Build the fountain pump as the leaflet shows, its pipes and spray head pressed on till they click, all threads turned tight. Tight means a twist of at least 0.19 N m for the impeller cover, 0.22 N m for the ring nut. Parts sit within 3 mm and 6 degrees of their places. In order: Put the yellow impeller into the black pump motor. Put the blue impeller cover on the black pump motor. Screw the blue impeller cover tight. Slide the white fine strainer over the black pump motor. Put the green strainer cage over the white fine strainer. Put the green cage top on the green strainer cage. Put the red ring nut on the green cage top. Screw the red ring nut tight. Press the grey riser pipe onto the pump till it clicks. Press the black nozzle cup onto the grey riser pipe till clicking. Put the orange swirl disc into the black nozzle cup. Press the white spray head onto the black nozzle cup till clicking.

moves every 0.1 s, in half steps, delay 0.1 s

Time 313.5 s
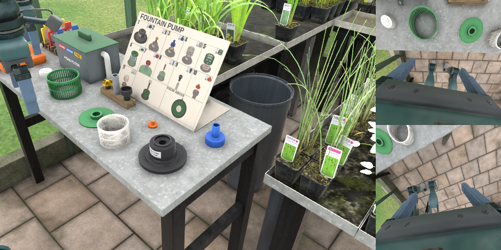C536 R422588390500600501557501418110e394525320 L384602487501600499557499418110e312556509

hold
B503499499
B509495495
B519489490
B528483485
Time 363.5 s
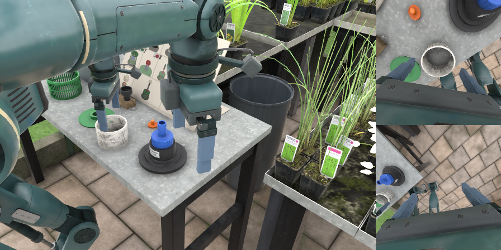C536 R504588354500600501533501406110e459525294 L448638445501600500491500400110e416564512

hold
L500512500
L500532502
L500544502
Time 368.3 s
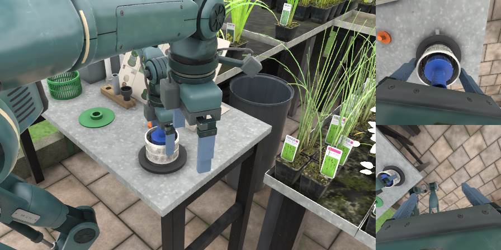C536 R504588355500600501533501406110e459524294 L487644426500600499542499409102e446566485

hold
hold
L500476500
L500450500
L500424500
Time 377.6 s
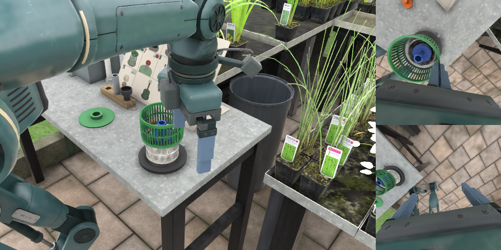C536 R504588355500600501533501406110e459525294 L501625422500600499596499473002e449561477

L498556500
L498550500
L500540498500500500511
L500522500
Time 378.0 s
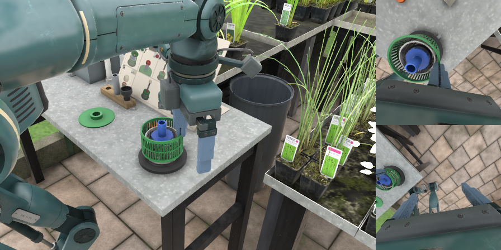C536 R504588355500600501533501406110e459525294 L501635422500600499596499473002e450565477

hold
hold
hold
hold
L500474500
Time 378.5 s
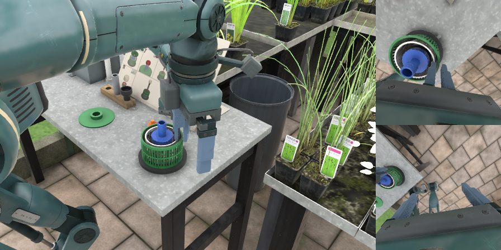C536 R504588354500600501533501406110e459525294 L501638422500600499596499473013e450567477

L498446502500498502500
L491434507500494500500
L478438515500488500500
L456448531500482500500
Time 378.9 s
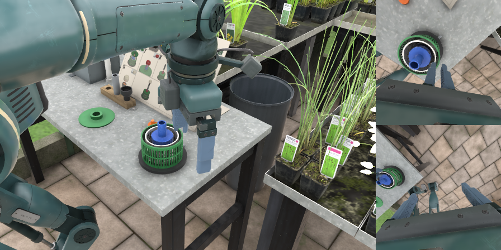C536 R504588354500600501533501406110e459525294 L499627423500600499597500476013e448560480

L438458545500476500500
L425472555500474500500e441470567
L420484560500474502540e433478570
L416496563500472502540e429492571
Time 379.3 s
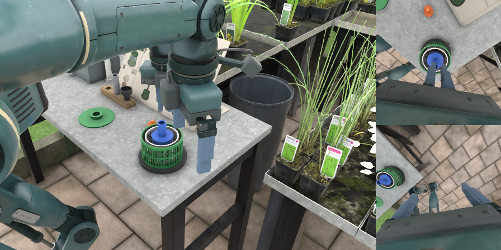C536 R504588355500600501533501406110e459525294 L487619432501600499600499491013e439555490

L414506563500472502538e425496567
L414514563500474502500
L416516561500474500500
L418522560500474502500
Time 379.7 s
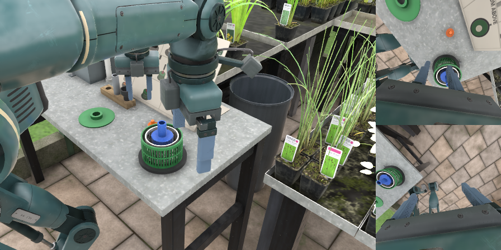C536 R504588355500600501533501406110e459525294 L469620446501600499599499512045e423554505

L420526560500474502500
L420532560500474502500
L420536558500476500500
L423544556502476500500
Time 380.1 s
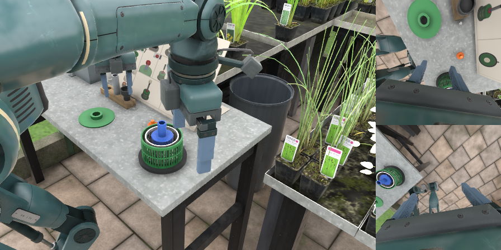C536 R504588354500600501533501406110e459525294 L451625459501600499595500531056e402560516

L427550553502476502500
L433560550500476502500
L440568543500478502500
L456572531500482500500
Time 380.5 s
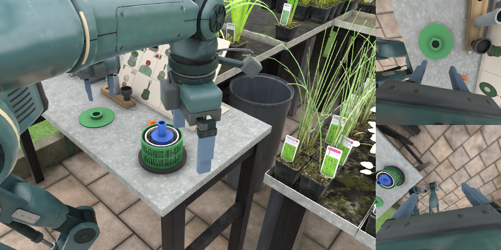C536 R504588355500600501533501406110e459525294 L434639473501600499587500550056e374574521

L474566518500488500500
L489540510
L498514502
L502500500502498500500
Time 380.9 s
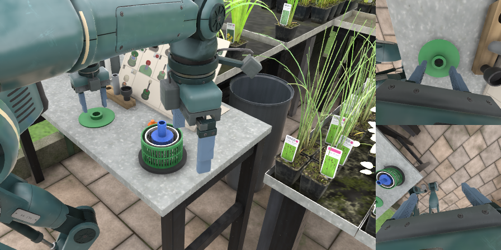C536 R504588355500600501533501406110e459525294 L429650476500600499583500556056e370577520

hold
L500498500500500500500
L500500500
L500502500
L500516500
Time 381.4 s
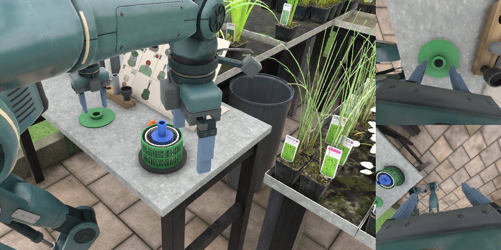C536 R504588355500600501533501406110e459525294 L429650476500600500582500557056e370577520

L500530500
L500534500
L500530500
L500518502
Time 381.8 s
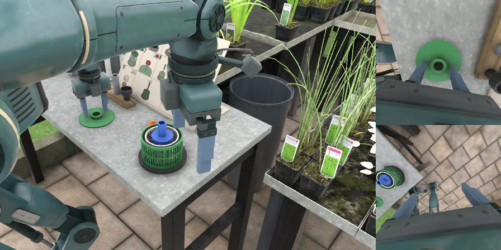C536 R504588355500600501533501406110e459525294 L429655476500600500582500557056e372577521

hold
L500500500
L500500500500500500481
hold
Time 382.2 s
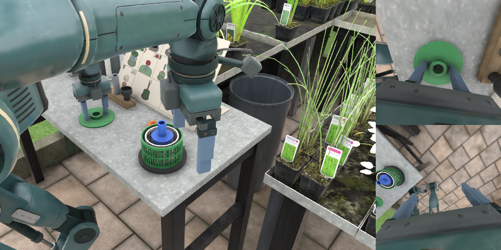C536 R504588355500600501533501406110e459525294 L429658476500600500582500557055e373578521

hold
hold
hold
hold
L509472493500494500500
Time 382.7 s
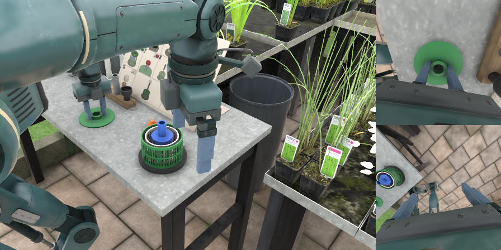C536 R504588355500600501533501406110e459525294 L429658476500600500582500557039e373578521

L520444483500484500500
L538430468500476500500
L552428456500472500500
L563432446500470500500
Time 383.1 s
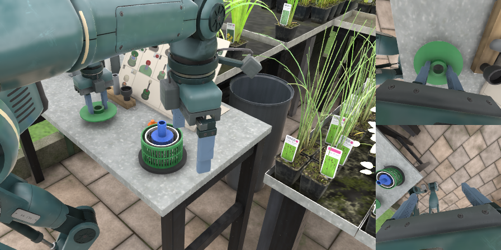C536 R504588355500600501533501406110e459525294 L433648473501600500576500565039e378575521

L567438444500468500500
L568444442500466500500
L572448439500466500500
L574452439500466500500e597458460
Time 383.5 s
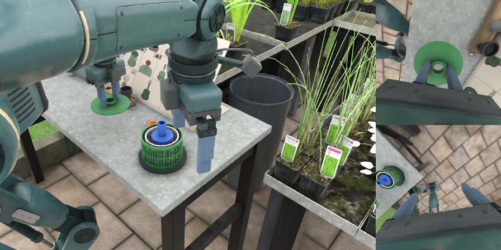C536 R504588355500600501533501406110e459525294 L447633460500600500558500582039e400567518

L574456439500466500500e590460453
L576460436500464498500e583466447
L576464436498464498500e577472442
L578468436498464500500
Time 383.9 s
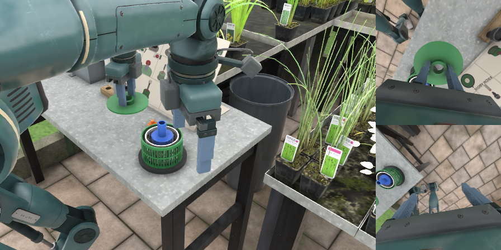C536 R504588355500600501533501406110e459525294 L466623444500600500531500595039e425557504

L578474436500464500500
L572486439500464498500
L565500444500466498500
L547518461500474498500
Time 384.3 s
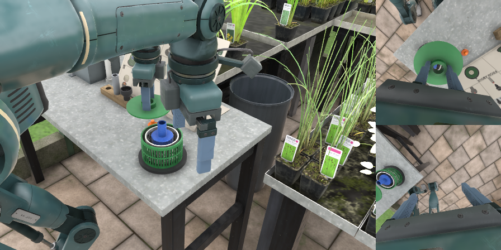C536 R504588354500600501533501406110e459525294 L480618432500600499508501600039e436555493

L527530478500482500500
L513522492500490500500
hold
hold
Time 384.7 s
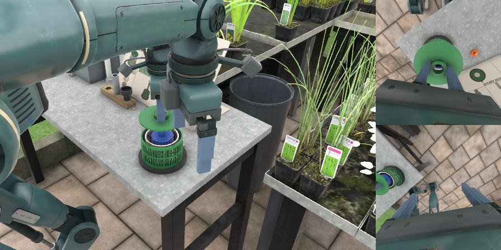C536 R504588355500600501533501406110e459525294 L487622425499600499492501600039e443557486

L498502502500500498500
hold
L500500500
hold
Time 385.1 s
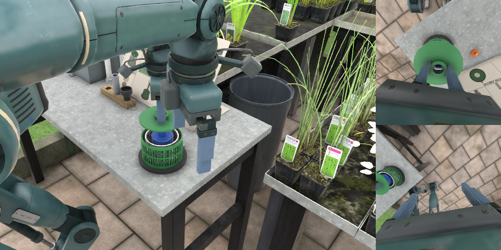C536 R504588355500600501533501406110e459525294 L487623426500600499492501600039e443557487

L500506500
L500514502
L500524502
L502532500
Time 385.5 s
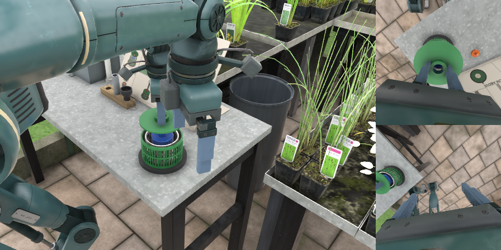C536 R504588355500600501533501406110e459525294 L487626426500600499492501600039e443559487

L500536498
L500538500
L500536500
L500534500500500500511
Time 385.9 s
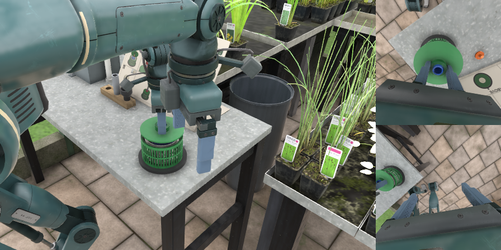C536 R504588355500600501533501406110e459525294 L487633426500600499492501600039e444562487

L500520500
hold
hold
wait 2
L500468500
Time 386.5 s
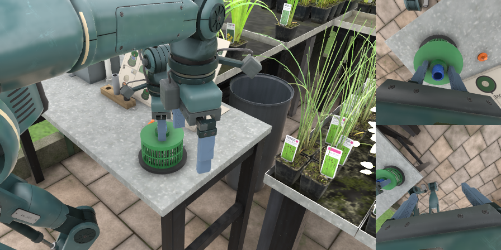C536 R504588355500600501533501406110e459525294 L487636426500600499492501600050e445564486

L500434502e490462501
L494416515500492502500e479452511
L486418530501484504508
L477444550499474506500
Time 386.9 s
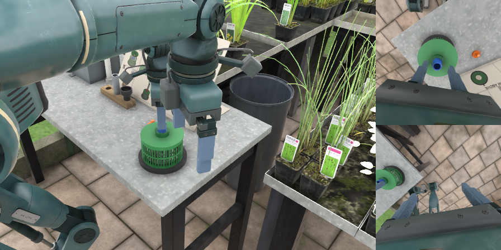C536 R504588354500600501533501406110e459525294 L487624427500600499490501599050e442558488

L470472561499468506500
L469490567499464506500
L469494567497464507500
L469496567497464507500
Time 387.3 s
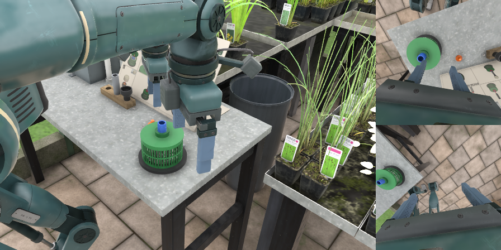C536 R504588355500600501533501406110e459525294 L481616440496600498468501595058e433554497

L469496567497464508500
L469496567497464508500
L469494567497466507500
L469494567497466505500e440502533
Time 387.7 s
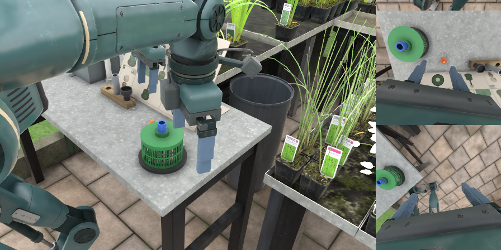C536 R504588354500600501533501406110e459525294 L474615454492599493443501582058e421556507

L471494565497464505500
L471494565495464505500
L471496567495464505500
L471496567495464505500
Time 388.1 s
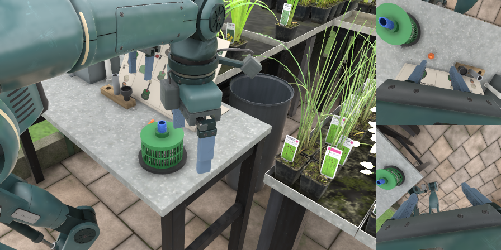C536 R504588354500600501533501406110e459525294 L468614469491599487423501564058e407557514

L471494565495466505500
L471494565495466505500
L471494565494464503500
L476494560494468503500
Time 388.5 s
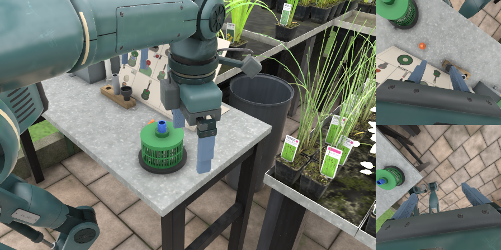C536 R504588354500600501533501406110e459525294 L462613484492598481409501541058e394562518

L479496552496474503500
L488498528498484502500
L495500509
hold
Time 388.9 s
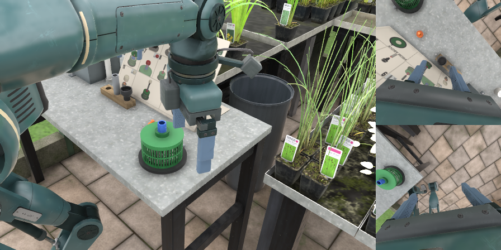C536 R504588355500600501533501406110e459525294 L457612494495597476402501522058e385565520

hold
hold
B499504500
B497512499
B496521498
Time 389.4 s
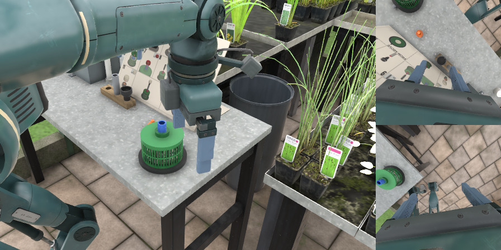C536 R504588355500600501533501406110e458525295 L457612495495597476402500522058e385565521

B494527498
B493529498
B493529498
B494527498
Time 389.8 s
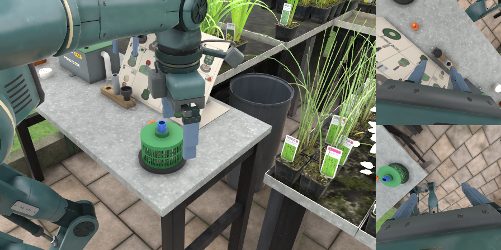C536 R497588365500600501532501405110e450525306 L451612505495597476403500523058e379565533

L502500500 B495523498
B497516499
hold
hold
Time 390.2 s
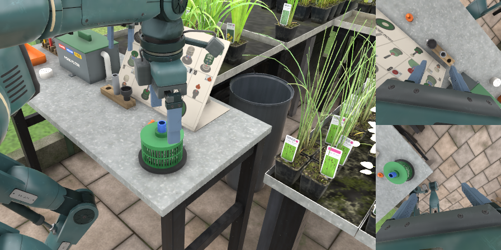C536 R492588373500600501532501405110e446525313 L447612513495597476403501523058e375565539

hold
hold
hold
hold
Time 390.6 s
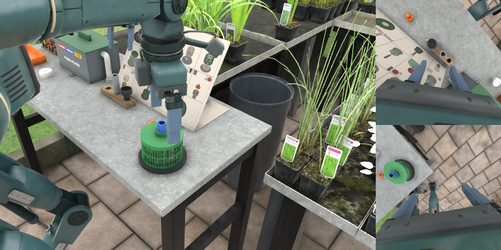C536 R493588372500600501532501405110e446525312 L447612512495597476403500523058e376565539

hold
L490500528498494500500
L480500559496488501500
L471500581494484501500
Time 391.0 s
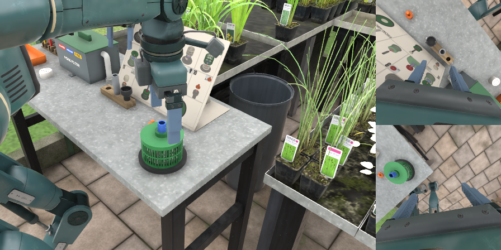C536 R493588372500600501532501405110e446525312 L445612519496597475402501519058e372566539

L469500589494482501500
L469500593494482501500
L473502593494482501500
L487506595494482501500
